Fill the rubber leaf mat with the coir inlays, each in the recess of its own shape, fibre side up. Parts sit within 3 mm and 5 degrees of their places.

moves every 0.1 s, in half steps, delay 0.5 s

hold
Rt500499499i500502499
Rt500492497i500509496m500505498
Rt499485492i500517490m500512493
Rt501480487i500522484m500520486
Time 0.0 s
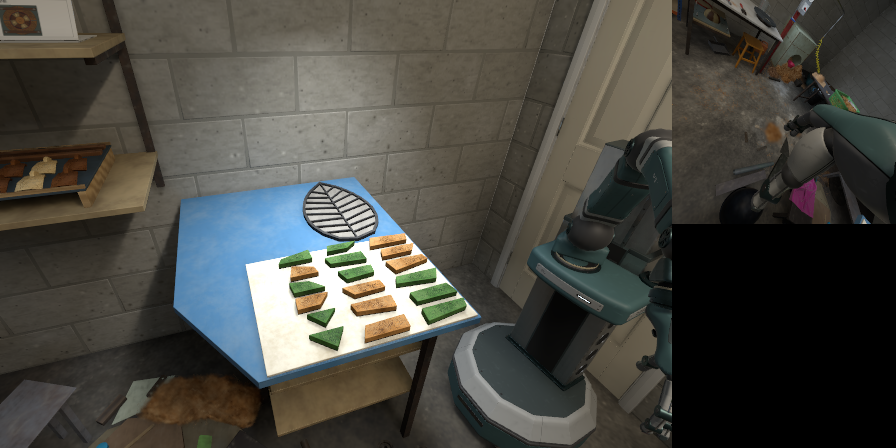C533 R623622324501600500450500413096t515488623i521606624m504606625e676563429

Rt501484488i500517487m500515488
Rt499491491i500510490m500510491
Rt499496495i500504495m500506495
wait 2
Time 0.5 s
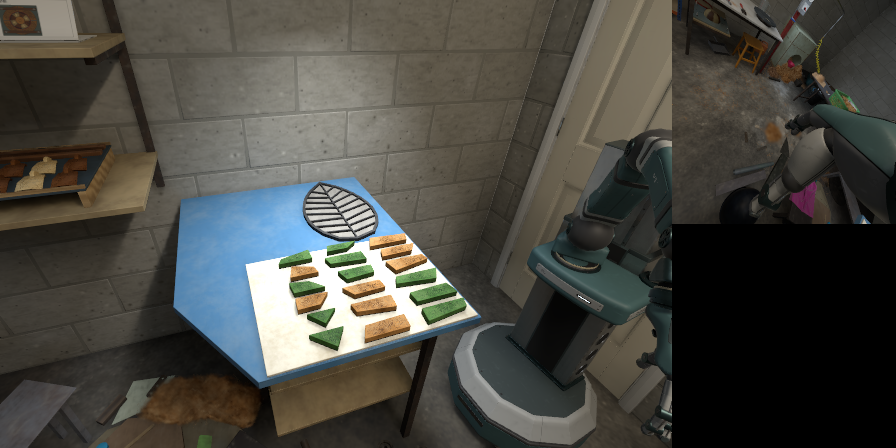C533 R623622324501600500450500413096t515477618i521616620m504615621e676563429

R500496500
R500482500e500484500
R500466500e500466500
R500452500e500454500
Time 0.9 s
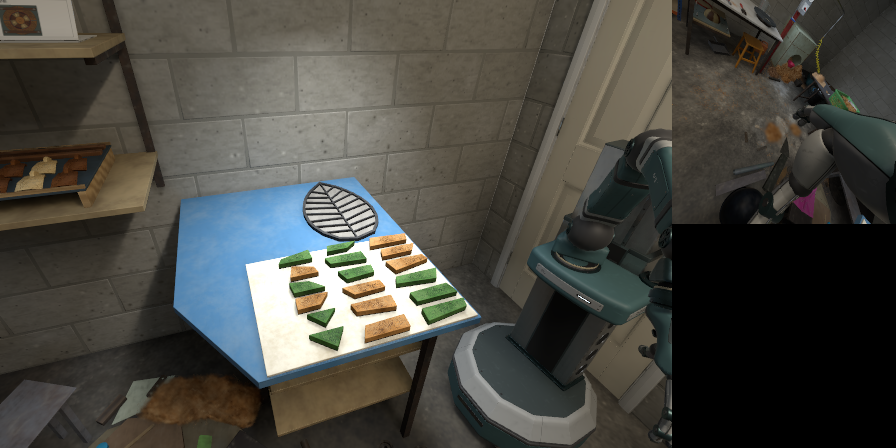C533 R623622324501600500450500413096t515464607i521629608m504629609e676563429

R499446502e500454500
R500450500e500456500
R502456501e500456500
R500458500e500456500
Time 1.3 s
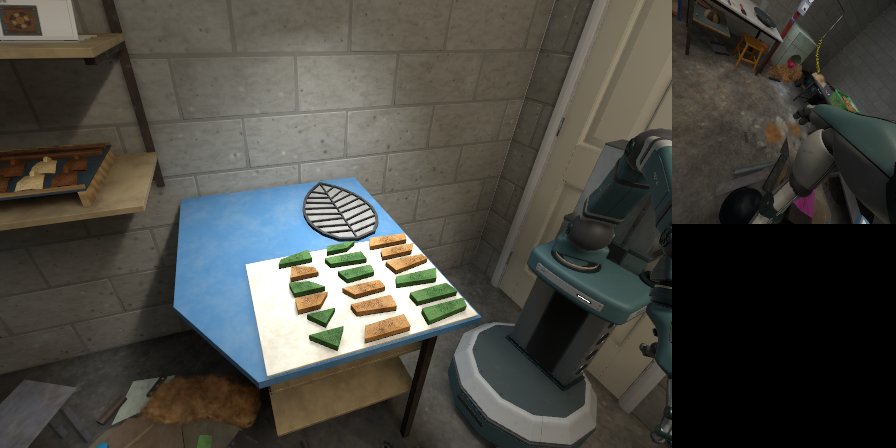C533 R623619324501600500450500413096t515464607i521629607m504630608e676559429

R500454500e500456500
R500458500e500456500
R500466500e500456500
R500478500e500466500
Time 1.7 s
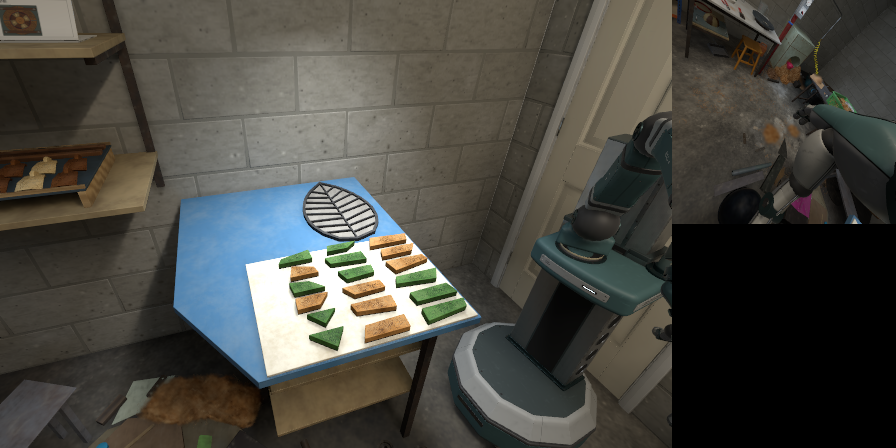C533 R623608324501600500450500413096t515464607i521629607m504630608e676550429

hold
hold
hold
hold
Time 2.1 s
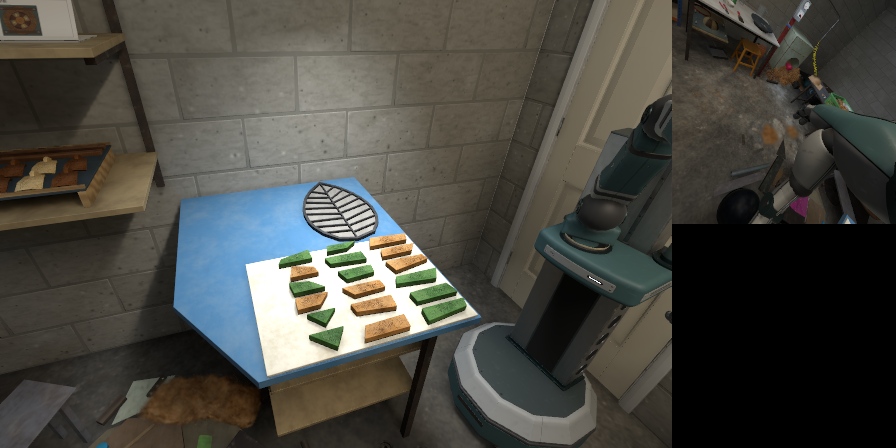C533 R623599324501600500450500413096t515464607i521629607m504630608e676541429

hold
B500500496
B500500482
R499500502 B500500464
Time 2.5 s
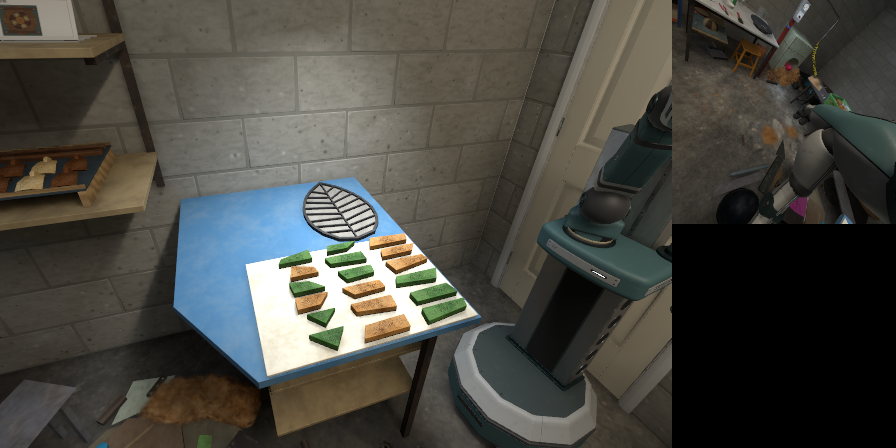C533 R623598324501600500450500413096t515464607i521629607m504630608e676539429

R496500502 B500500453
B500500455
B500500469
hold
R503498499
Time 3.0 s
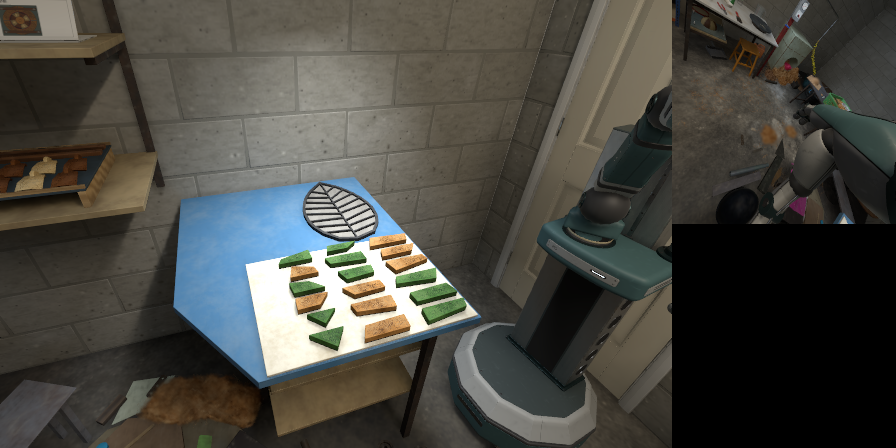C533 R619598327501600500448500415096t515464607i521629607m504630608e674539430

hold
hold
hold
hold
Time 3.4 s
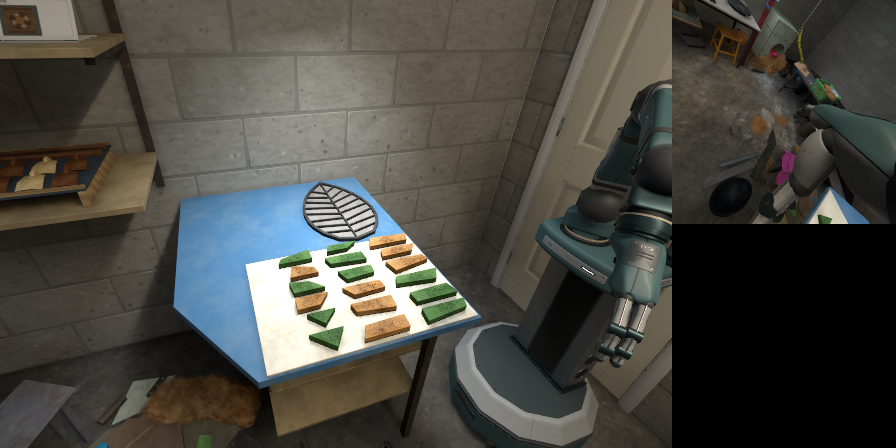C533 R603598338501600499439500421096t515464607i521629607m504630608e671539434

B507500500
B520500500
B536500499
B549500499
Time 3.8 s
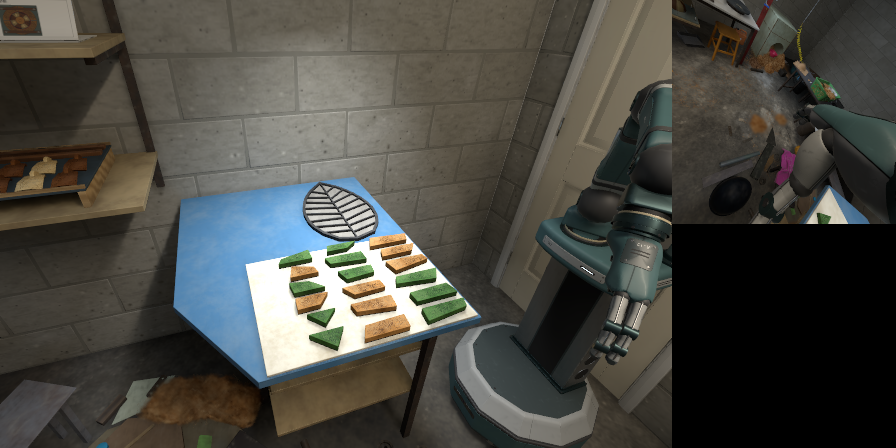C533 R604598338501600499439500421096t515464607i521629607m504630608e671539434

B556500500
B556500500
B549500500
B538500500
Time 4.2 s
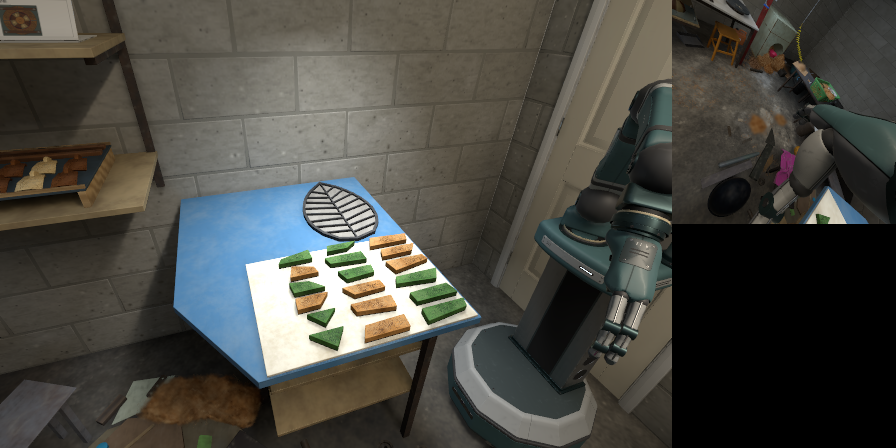C533 R599597336500600499439500421096t515464607i521629607m504630608e664539431

B523500500
B508500499
B500500494
B499500487
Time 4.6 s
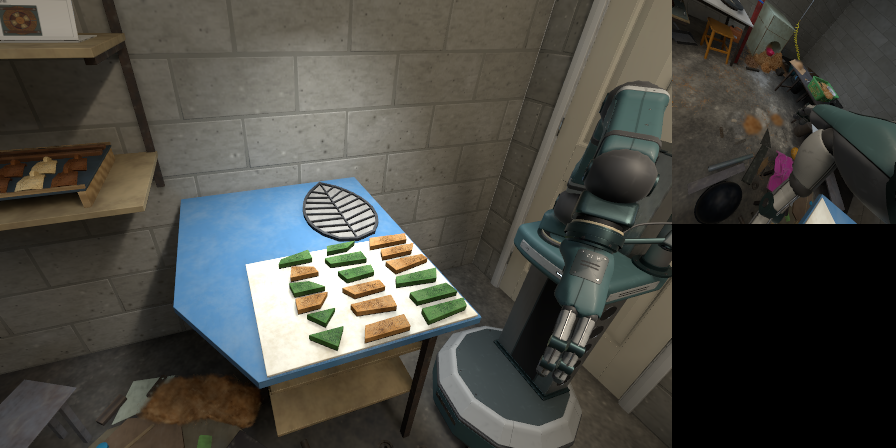C533 R577598329501600500439500421096t515464607i521629607m504630608e642539425

B500500479
B500500473
B500500466
R501498503 B500500460
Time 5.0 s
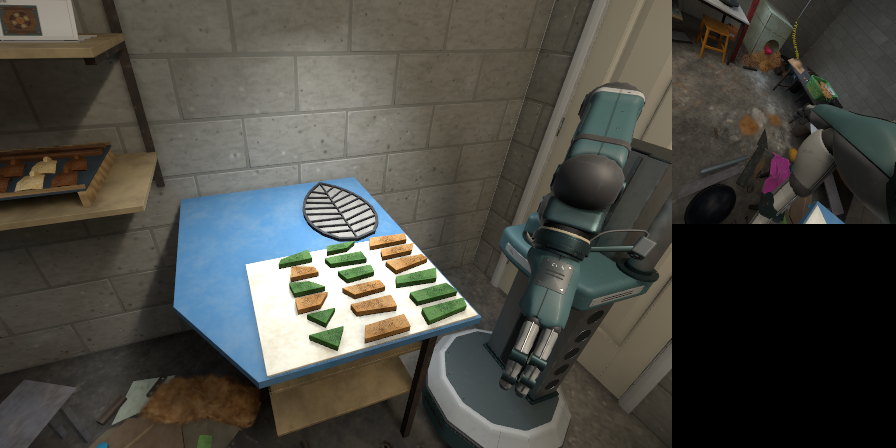C533 R569598327501600500439500421096t515464607i521629607m504630608e637539423

B500500453
B500500447
R500500500 B500500441
B500500437
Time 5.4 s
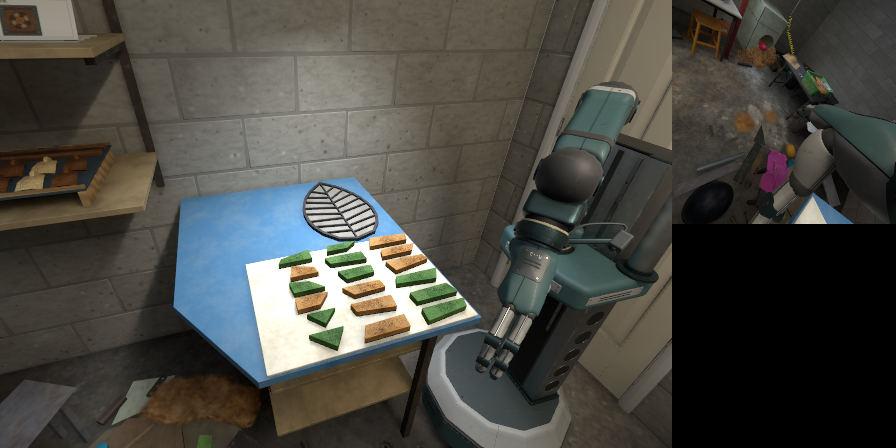C533 R561598334501600499434500425096t515464607i521629607m504630608e634539426

R499500502 B500500432
B500500427
B500500423
R499500502 B500500420
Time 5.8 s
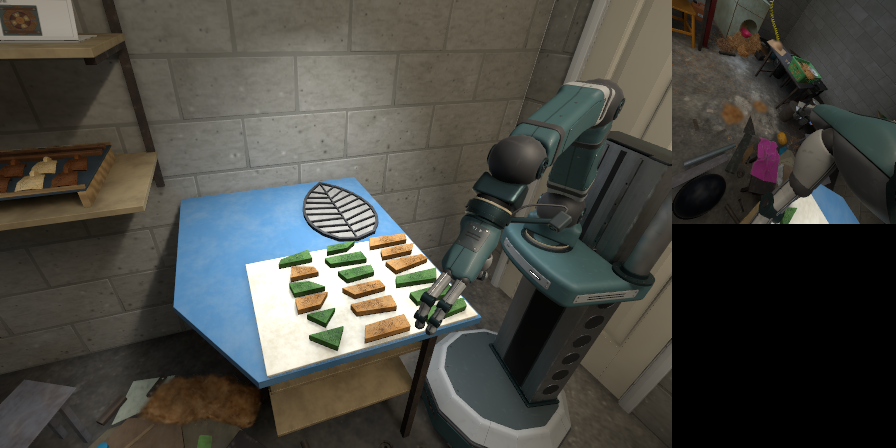C533 R544597352500600499424500435096t515464607i521629607m504630608e630539432

B500500418
B500500416
B500500414
B500500412
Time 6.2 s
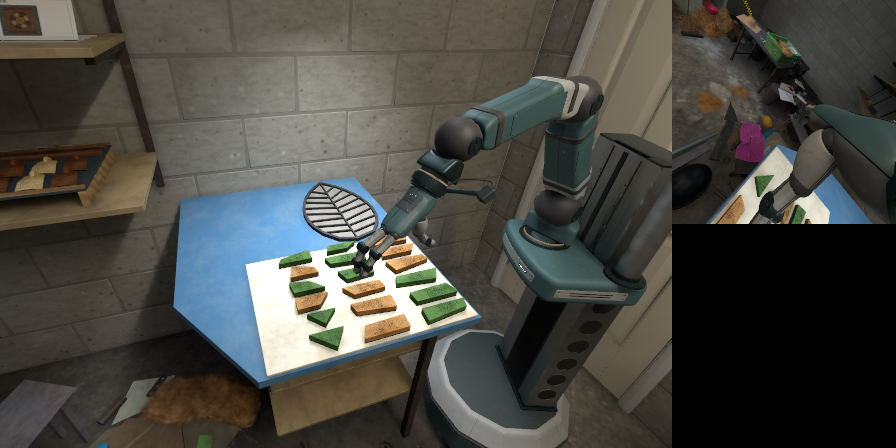C533 R525598380500600499412500452096t515464607i521629607m504630608e625539442

B500500411
B500500412
B500500413
B500500414
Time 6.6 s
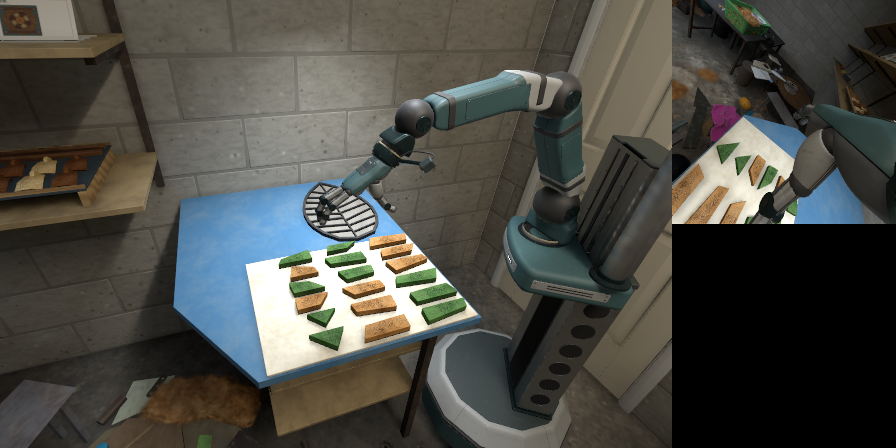C533 R511598418500600499403500475096t515464607i521629607m504630608e623539455

B500500417
B500500420
B500500422
B500500426
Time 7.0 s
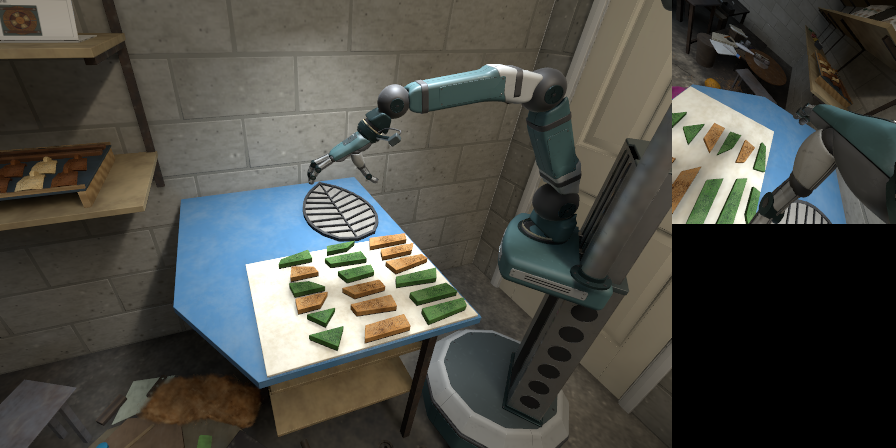C533 R506598461500600499400500500096t515464607i521629607m504630608e624539468

B500500430
B500500435
B500500440
B500500446
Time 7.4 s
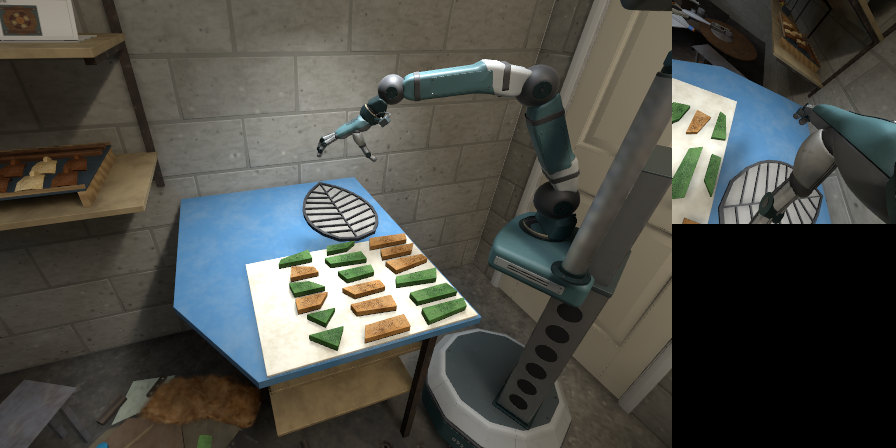C533 R512598501500600499403500524096t515464607i521629607m504630608e628539480

R500500500 B500500452
B500500458
B500500464
R500498500 B500500471
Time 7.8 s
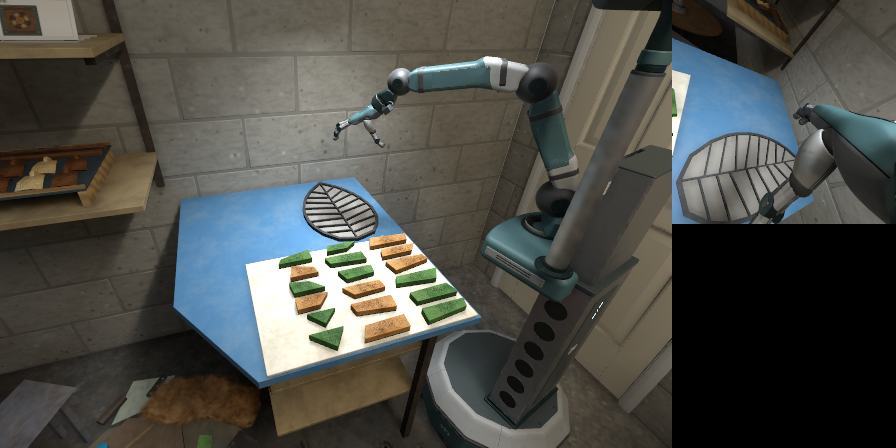C533 R524598533500600499410500543096t515464607i521629607m504630608e633539488

B500500478
R499500497 B500500486
B500500493
hold
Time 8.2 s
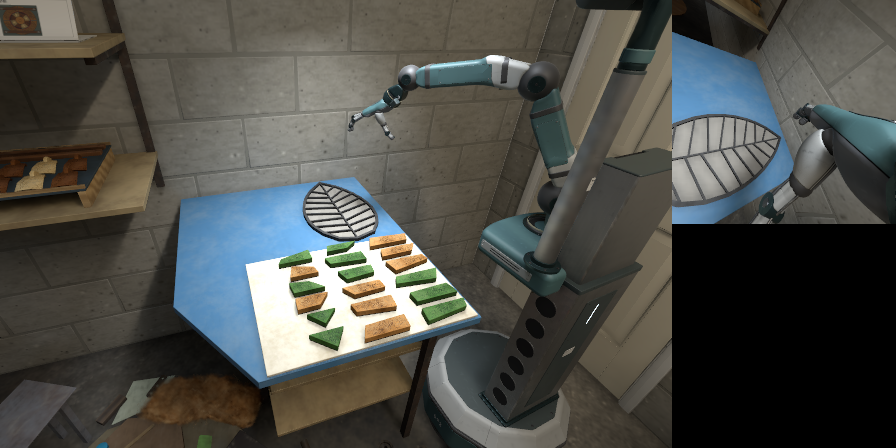C533 R535598553500600499416500555096t515464607i521629607m504630608e637539493

hold
R498502496
R489512478500496500500
R479524454500490500500
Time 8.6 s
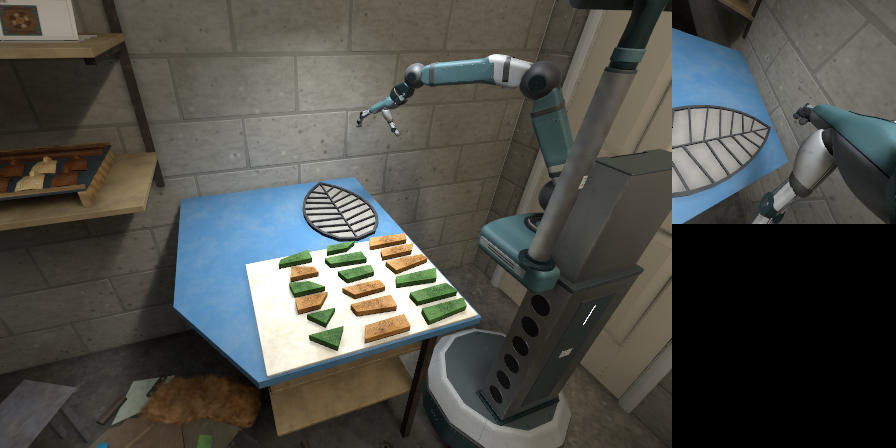C533 R541598560500600499420500559096t515464607i521629607m504630608e638539495

R469536429501484498500
R466544413501480498500
R464550397500478500500
R467554387502478501500
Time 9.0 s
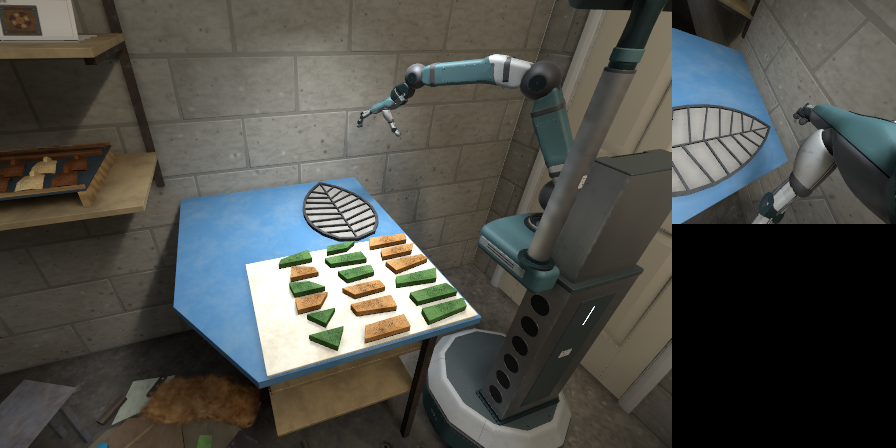C533 R540599559499600499419500559096t515464607i521629607m504630608e638539494

R473554381500478500500
R478554380500476500500
R487556379500476500500
R492556378500476500500
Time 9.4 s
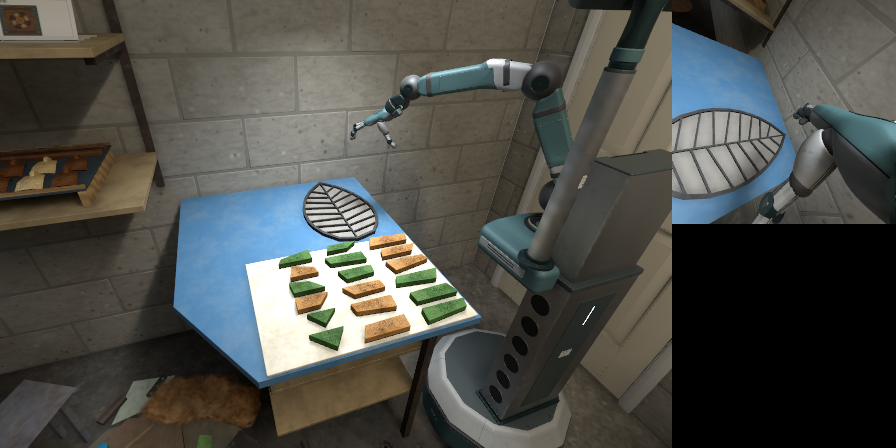C533 R533607542500600500412500547096t515464607i521629607m504630608e637538490

R500552378500476500500
R508552376500476500500
R518552376500476500500
R522552377500476500500
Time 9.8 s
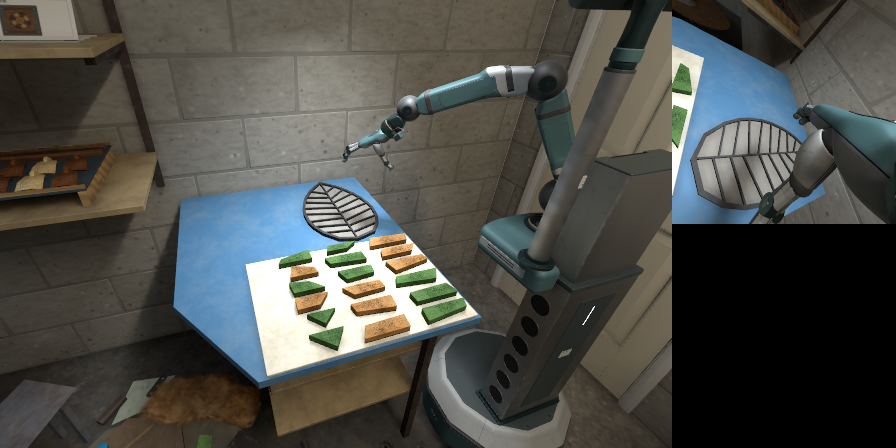C533 R529619518500600501405500532096t515464607i521629607m504630608e636537484

R530552380500474500500
R537552380501474498500
R548550382500474500500
R554548387500474500500
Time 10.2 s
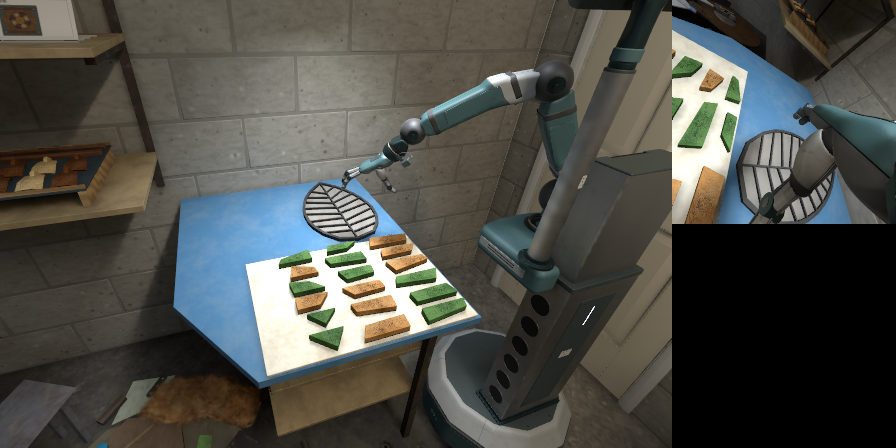C533 R531630493500600502401500515096t515464607i521629607m504630608e637536478

R562548390500474500500
R569548394500474500500
R576546397500474500500
R583544405501474498500
